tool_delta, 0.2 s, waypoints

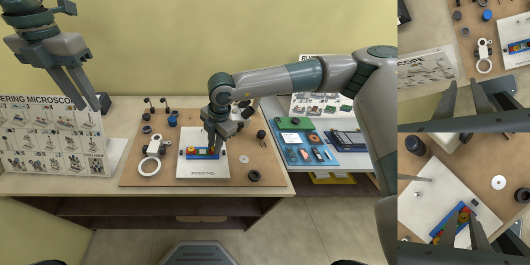R 60 488 358, 0 100 0, 58 0 -81, 25. L -296 261 333, 0 100 0, 99 0 -11, 32. Base. Head 0 48. Camera 561, 0 74 67, 100 0 0

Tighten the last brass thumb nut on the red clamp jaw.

R500500501500500543489 L500500500 B500500500 E499500
